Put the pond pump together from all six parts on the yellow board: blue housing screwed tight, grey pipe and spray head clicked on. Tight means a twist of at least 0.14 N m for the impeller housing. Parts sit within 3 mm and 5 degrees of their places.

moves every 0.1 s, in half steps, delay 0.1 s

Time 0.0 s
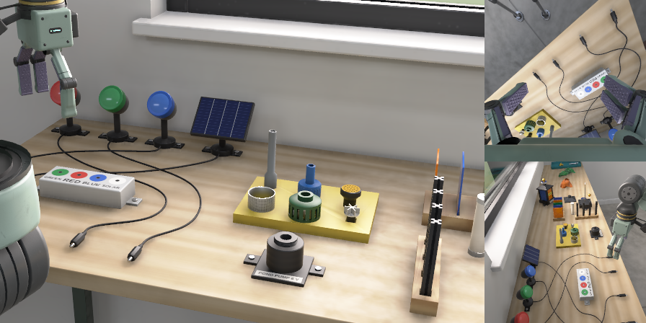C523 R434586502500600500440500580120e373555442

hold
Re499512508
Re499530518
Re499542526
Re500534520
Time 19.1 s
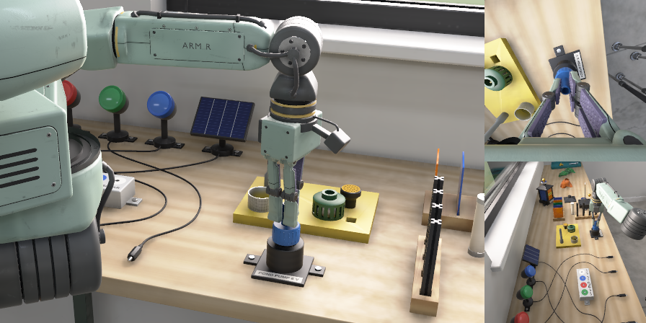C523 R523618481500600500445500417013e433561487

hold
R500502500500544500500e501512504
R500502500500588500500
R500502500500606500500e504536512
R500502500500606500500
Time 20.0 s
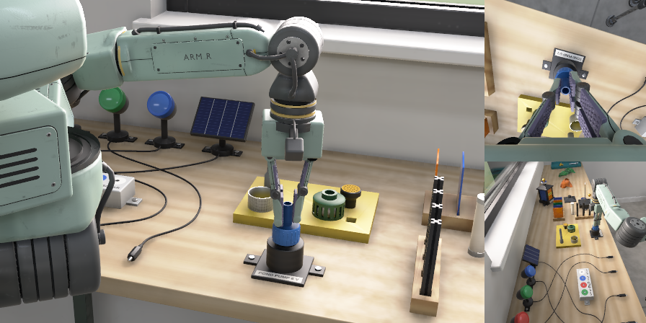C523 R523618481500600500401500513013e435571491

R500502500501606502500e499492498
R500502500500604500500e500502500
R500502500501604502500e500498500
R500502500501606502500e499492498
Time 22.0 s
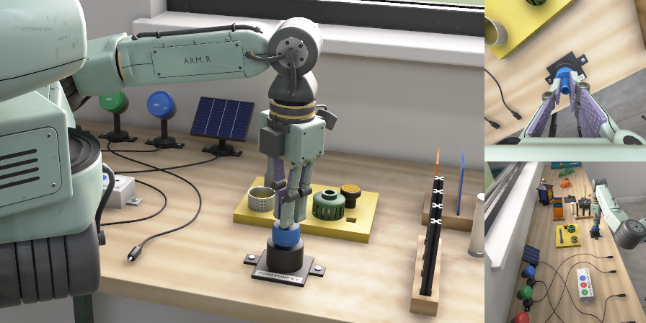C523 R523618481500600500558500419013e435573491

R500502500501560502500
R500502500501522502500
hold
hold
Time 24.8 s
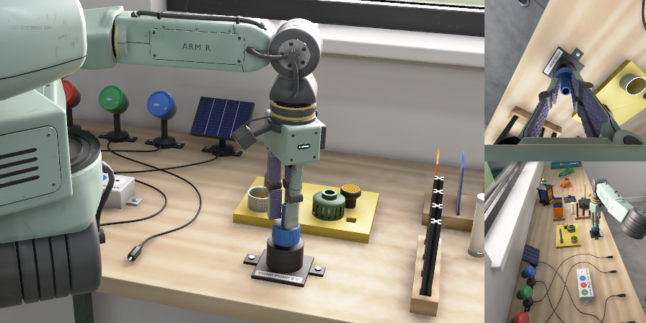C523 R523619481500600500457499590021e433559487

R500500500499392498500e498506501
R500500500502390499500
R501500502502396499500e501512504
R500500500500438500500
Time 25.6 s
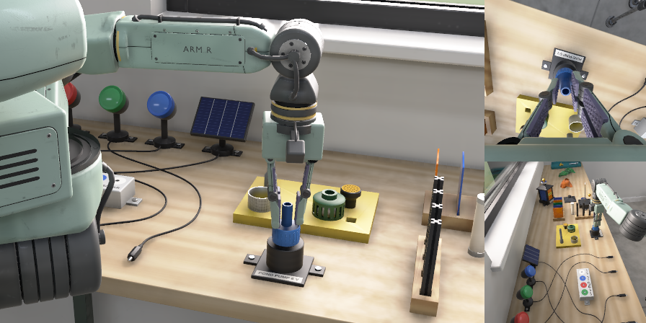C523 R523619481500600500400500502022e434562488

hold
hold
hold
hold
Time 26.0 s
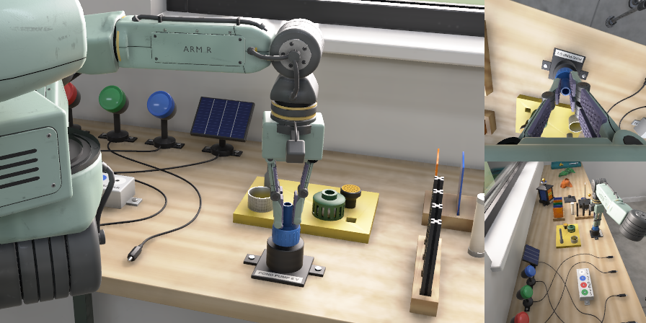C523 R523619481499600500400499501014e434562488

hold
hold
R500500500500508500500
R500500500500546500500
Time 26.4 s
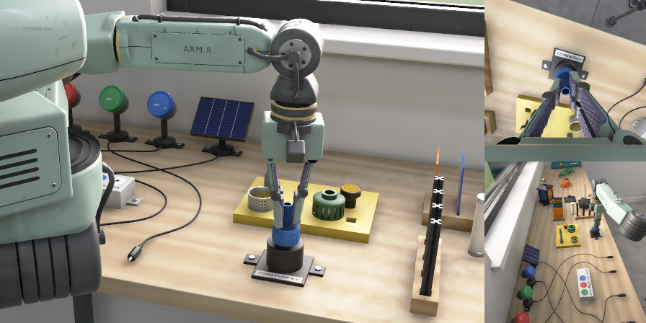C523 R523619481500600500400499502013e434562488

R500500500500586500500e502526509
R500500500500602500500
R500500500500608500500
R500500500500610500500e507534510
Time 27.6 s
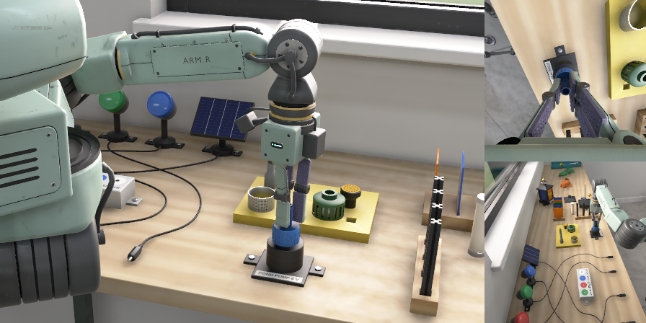C523 R523619481500600500559500581013e434573491

R500500500501608502500e498484497
R500500500500610500500e502496499
R500500500498610501500e499492498
R500500500501610502500e503500500
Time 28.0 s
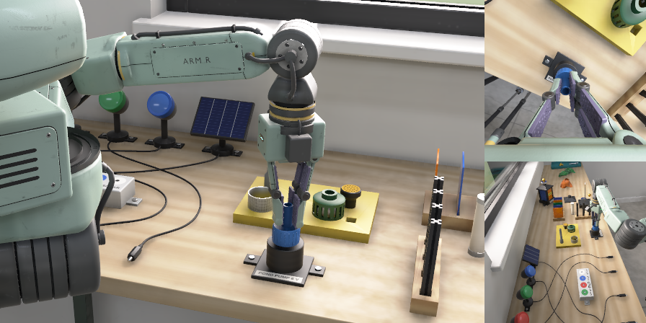C523 R523619481500600500599500513013e434573491

R500500500501608502500e502510503
R500500500498610501500e502494499
R500500500498610501500e503500500
R500500500501608502500e506520505
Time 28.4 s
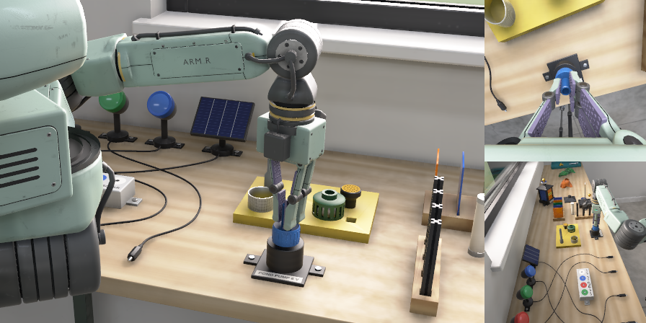C523 R523619481500600500576500435013e434573491

R500500500501600502500e509522506
R500500500501564502500
hold
hold
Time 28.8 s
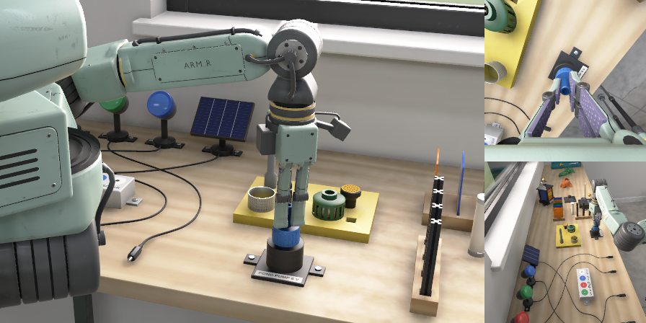C523 R523619481500600500519500402013e435577492

hold
R500500500500500500510
R500500500500500500508
hold
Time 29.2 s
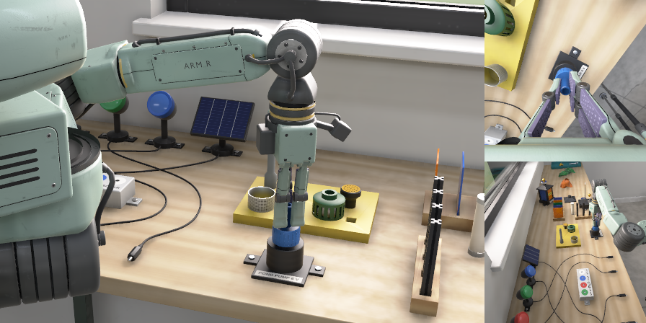C523 R523619481500600500518500402015e435577492

R500500500501500502500
R500500500501476502500
R500500500500432500500e495482496
R500500500499402498500e492472493
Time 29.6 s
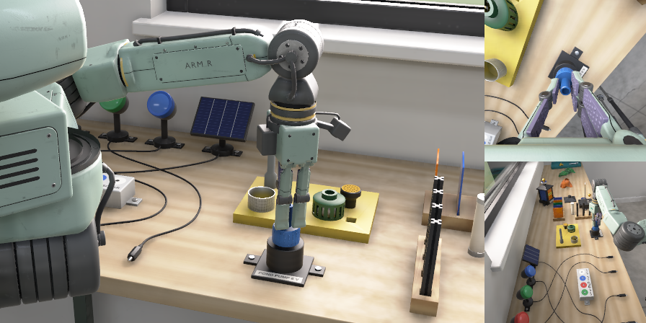C523 R523619481500600501531501405021e436576492

R498500501500392500500
R499500498500392500500e493466490
R499498498500390500500
R500498500500392500500e494464489
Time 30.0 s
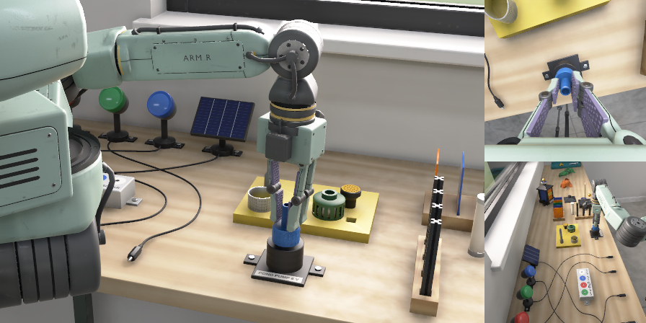C523 R523619481500600500590501457021e434570490

R502500499502392499500
R500500500502392499500e495462486
R499500498499390498500
R500500500499390498500e498490497
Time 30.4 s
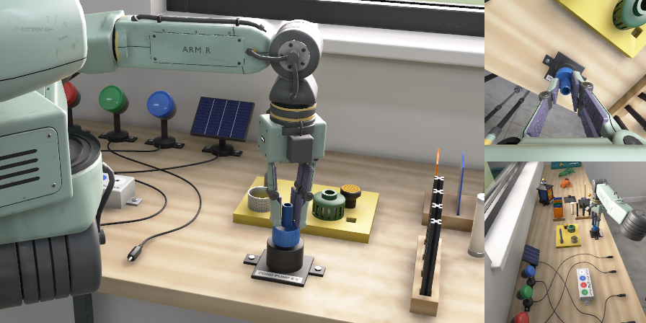C523 R523619481500600501593500536021e433562488

R500500500500390500500
R502500499500392500500e501502502
R502500499500390500500
R500500500500392500500e501512504
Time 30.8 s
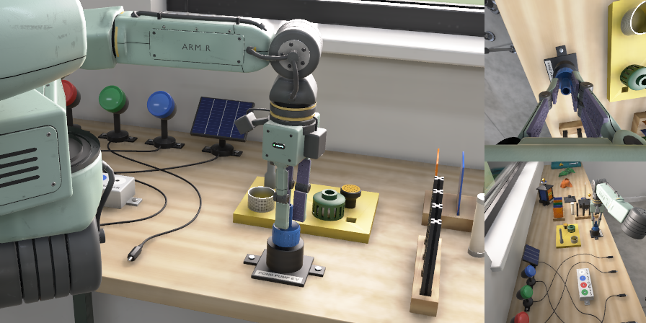C523 R523619481500600500537500593021e433560487

R500500500500390500500
R501500502502394499500e500500500
R501500502502392499500e498504501
R502500499499392498500
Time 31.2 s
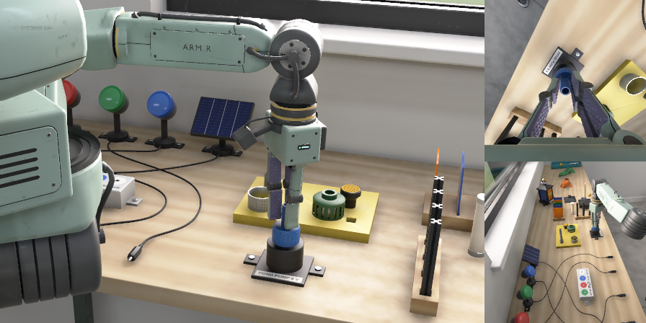C523 R523619481500600501457499590021e433560487

R500500500499392498500e501504502
R498500501500390500500
R500500500500392500500e501504502
R501500502500416500500e502510503
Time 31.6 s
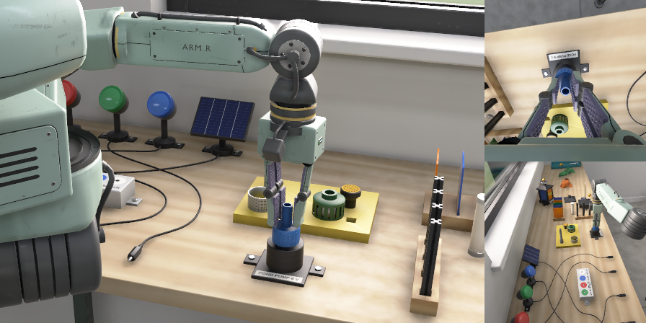C523 R523619481500600500405500530021e433560487

R501500502500460500500
hold
hold
R500500500500502500487
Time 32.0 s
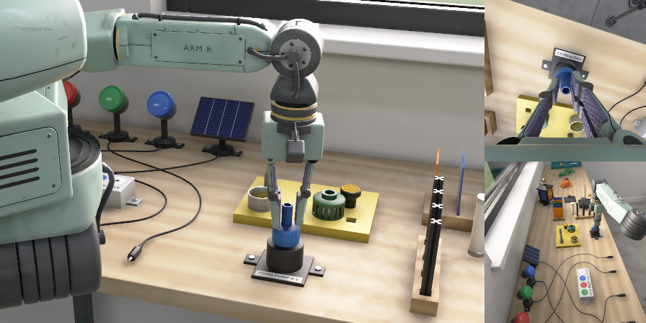C523 R523619481500600500400500502021e434561487

hold
hold
hold
hold
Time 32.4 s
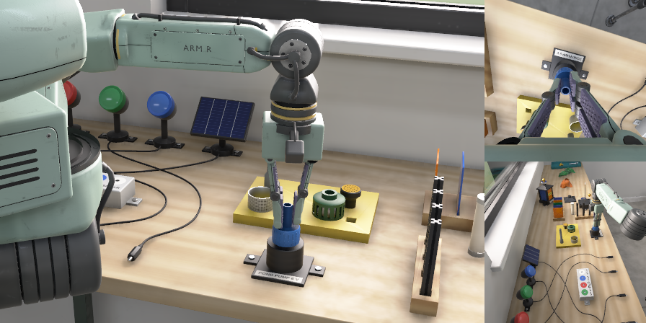C523 R523619481500600500400500503014e434561487

hold
R500500500
hold
R500500500500524500500
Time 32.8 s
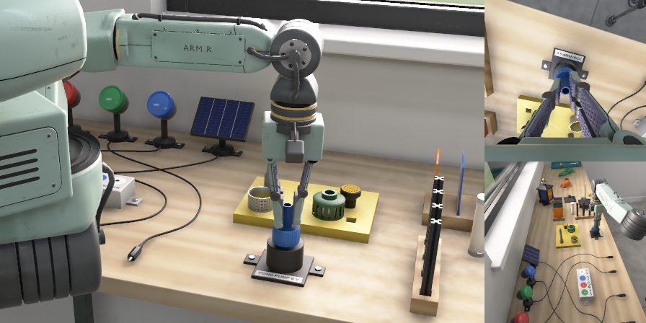C523 R523619481500600500400500503013e434561487

R500500500500568500500
R500500500500598500500e504534512
R499500498500606500500
R499500498500608500500e504532509
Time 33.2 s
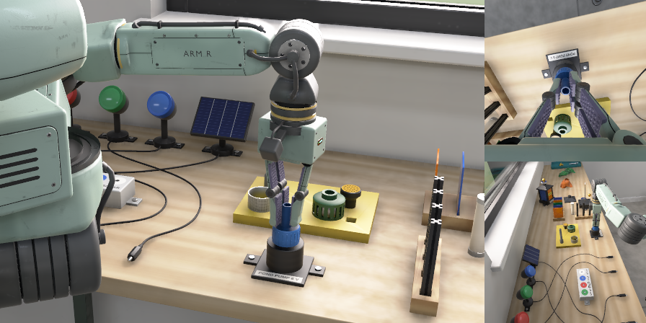C523 R523619481500600500416500554013e434566489

R500500500498610501500
R499500498498608501500e506532508
R499500498500606500500e500502500
R499500498500610500500e500490497
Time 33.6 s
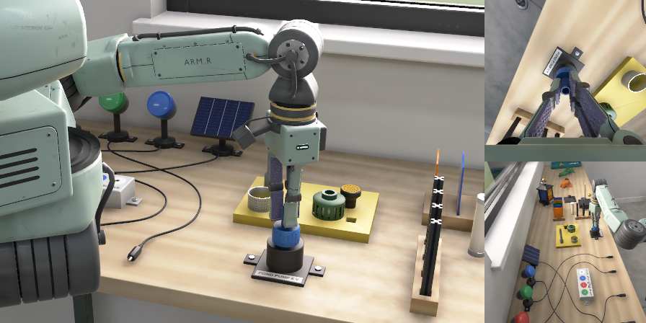C523 R523619481500600500481500598013e435573491

R500500500501610502500
R500500500501608502500e500500500
R498500501500610500500e500492497
R498500501500610500500e500502500
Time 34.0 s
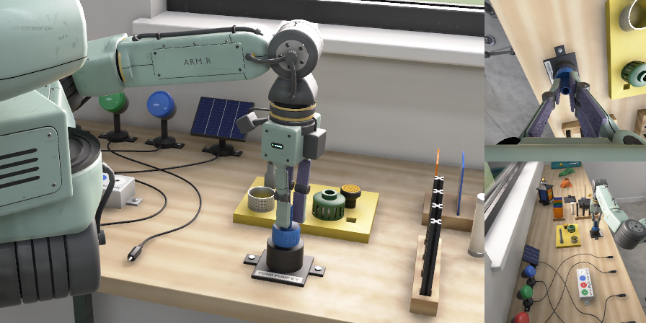C523 R523619481500600500559500581013e435573491

R498500501501610502500e499492498
R500500500501610502500e502494499
R500500500501608502500e502512503
R500500500501608502500e502494499
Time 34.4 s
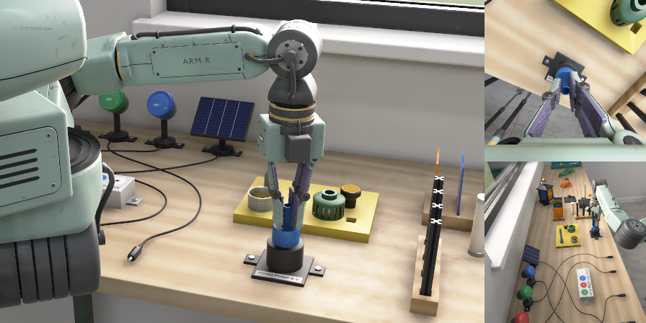C523 R523619481500600500599500511013e434573491

R500500500501608502500e502492499
R501500502501608502500e502510503
R501500502500608503500e500494500
R501500502500610500500e502494499
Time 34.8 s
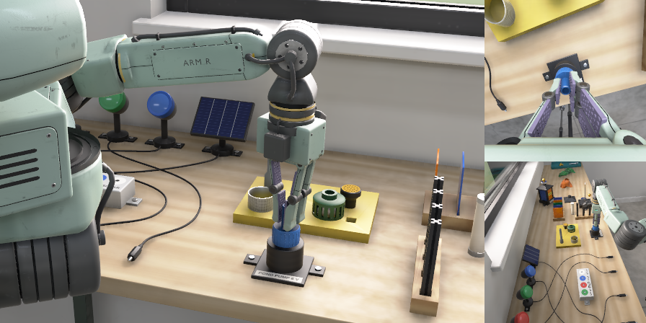C523 R523619481500600500576500435013e435574491

R500500500500608500500
R500500500500584500500e508518504
R500500500500542500500
hold
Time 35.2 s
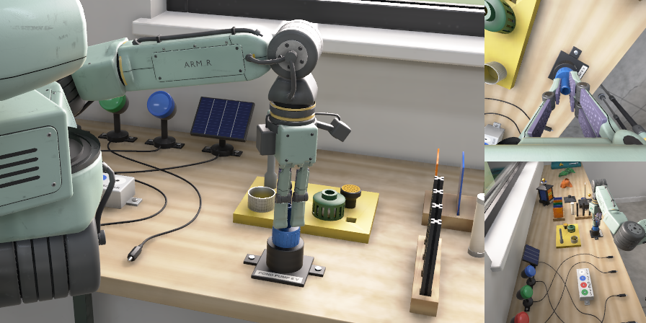C523 R523619481500600500518500402013e435575492

hold
R500500500500500500510
R500500500500500500508
hold
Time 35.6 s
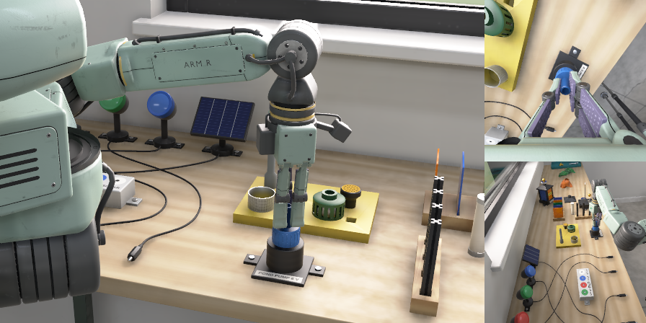C523 R523619481500600500516500401016e435576491

hold
R500500500500492500500
R500500500500454500500
R500500500500412500500e494478495
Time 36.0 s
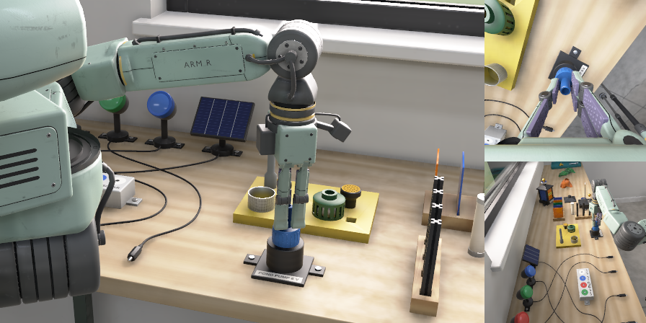C523 R523619481500600500523500403021e435576491

R500500500500394500500e494466492
R499500498500392500500
R500500500500388500500e494462489
R500500500500390500500
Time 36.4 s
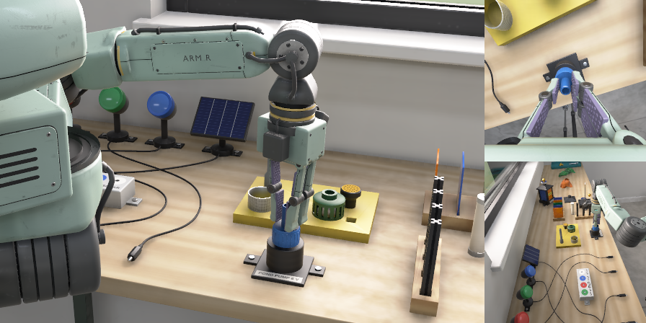C523 R523619481500600500585500447021e434570490

R500498500502390499500e496462488
R499500498502392499500e495462486
R499500498499388498500
R502500499499390498500e499496498
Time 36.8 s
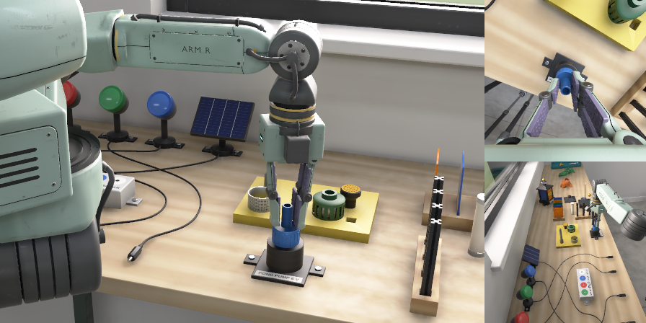C523 R523619481500600501596500528021e433561487

R502500499500392500500
R502500499500390500500e501504502
R500500500500390500500
R500500500500392500500e502508503
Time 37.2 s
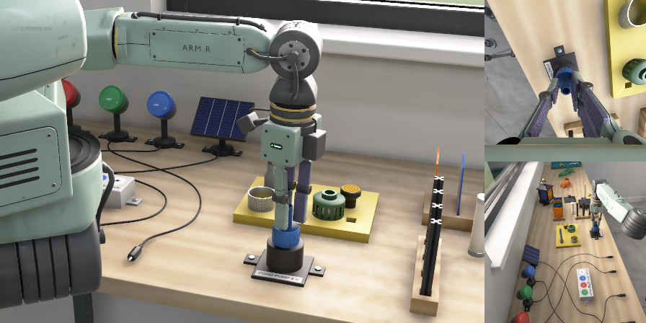C523 R523619481500600500544500590021e433560487

R500500500500392500500
R503500500502390499500e501502502
R501500502502392499500e501504502
R500500500499392498500
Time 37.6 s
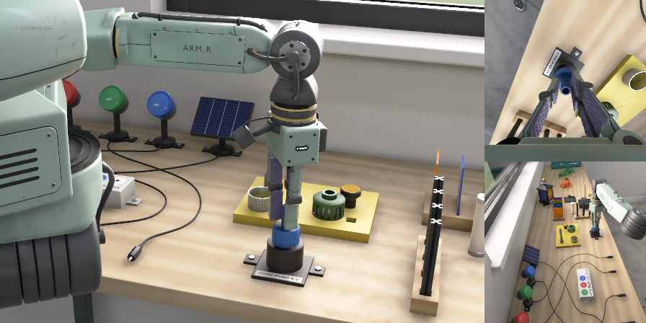C523 R523619481500600501465499594021e433561487

R500500500499390498500e498504501
R500500500500392500500
R501500502500390500500e501504502
R500500503500390500500
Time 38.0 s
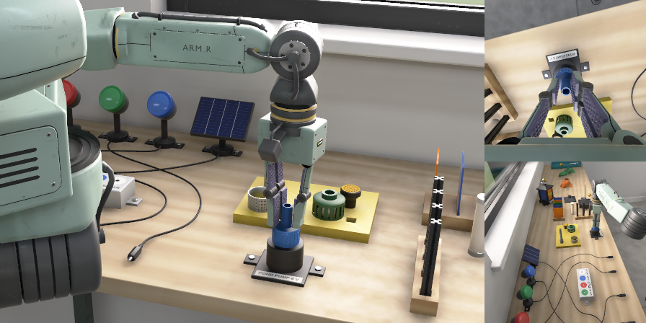C523 R523619481500600500407500538021e433560487

R500500500500390500500e498502501
R500500500500396500500e500506503
R500500500500436500500
hold
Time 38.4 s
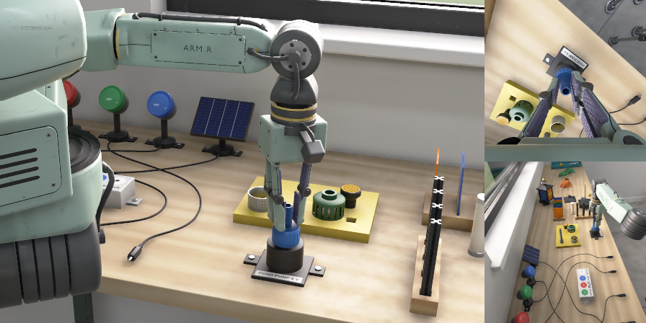C523 R523619481500600500407500463021e434561487

hold
R500500500500500500478
hold
hold
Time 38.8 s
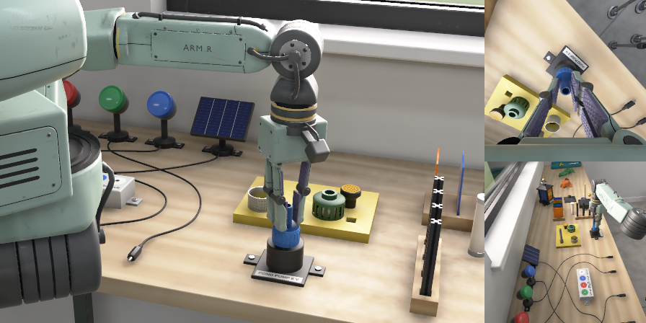C523 R523619481499600500409499459020e434561487

hold
hold
hold
hold
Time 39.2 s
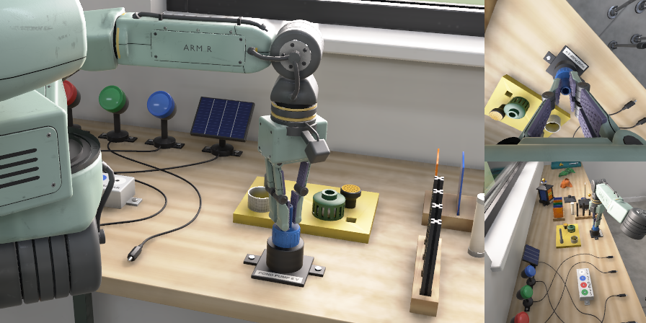C523 R523619481499600500409499459014e434560487

hold
R500500500500508500500
R500500500500546500500
R500500500500586500500
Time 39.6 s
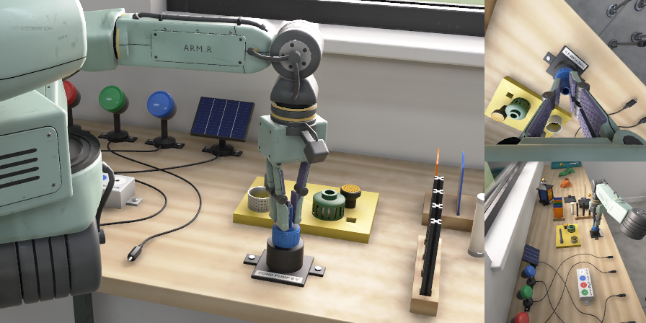C523 R523619481499600500406499466013e434561487

R500500500500606500500e501536512
R500500500500608500500
R500500500500610500500e504534509
R500500500500612500500
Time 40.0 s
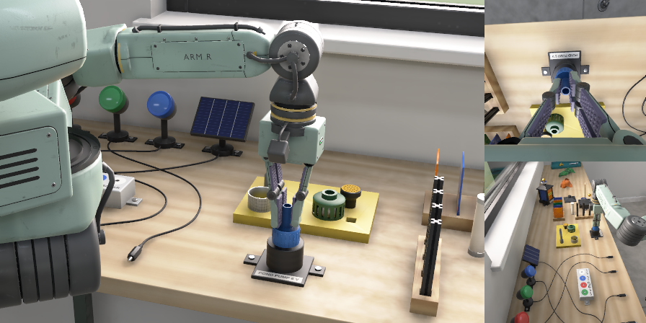C523 R523619481500600500409500542013e434568490

R499500498500612500500e505526506
R500500500500612500500e500498500
R500500500498610501500e502492499
R500500500501608502500
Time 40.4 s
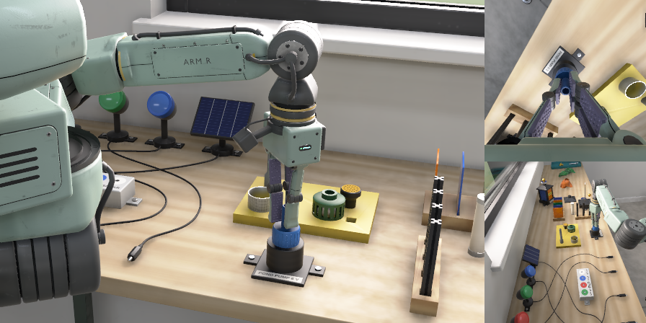C523 R523619481500600500470500595013e435573491

R500500500501612502500e500498500
R500500500500610500500e498488497
R500500500500612500500
R500500500501608502500e500498500
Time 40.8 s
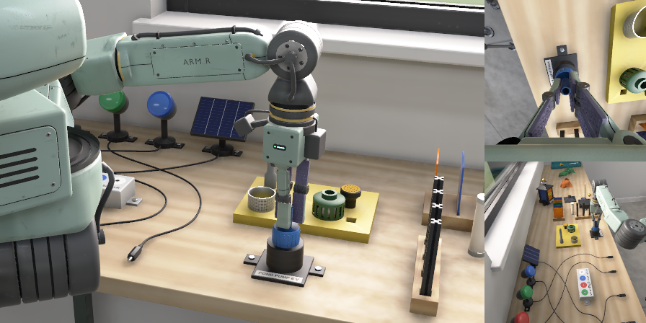C523 R523619481500600500550500587013e434573491

R500500500501612502500e499492498
R500500500501610502500e500500500
R500500500500610500500e500490497
R500500500500612500500e499494498
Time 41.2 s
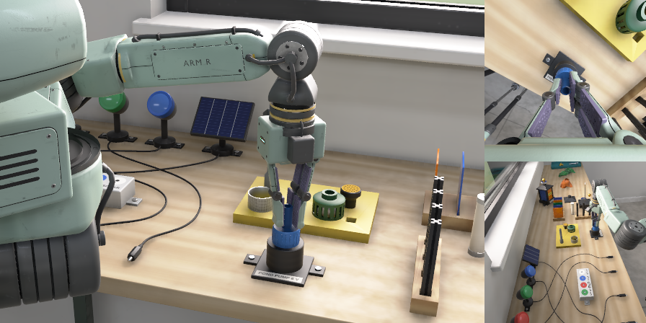C523 R523619481500600500598500522013e435574491

R500500500501612502500e502510503
R500500500500606503500e500496500
R500500500500592500500e499494498
R500500500500572500500
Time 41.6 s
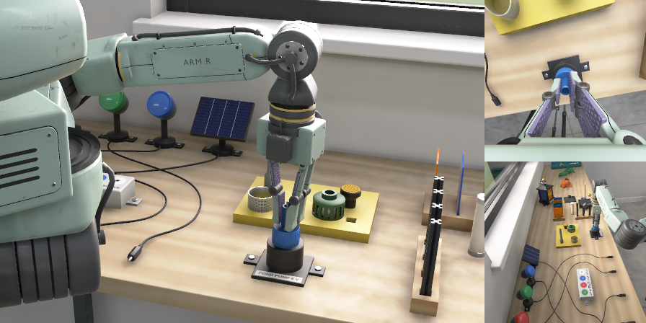C523 R523619481500600500583500444013e435573491

R500500500500554500500
R500500500500538500500e504508502
R500500500500520500500
R500500500500508500500
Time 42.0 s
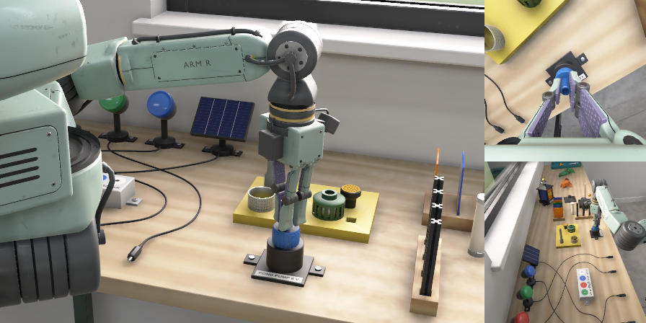C523 R523619481500600500560500420013e435575491

hold
hold
R500500500500504500511
hold
hold
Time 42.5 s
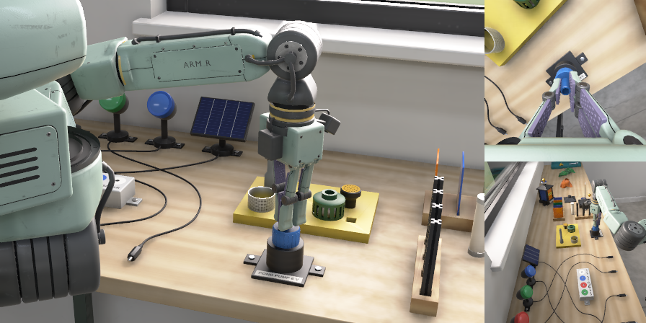C523 R523619481500600500558500419014e435575491

hold
hold
hold
R500492500500494500535
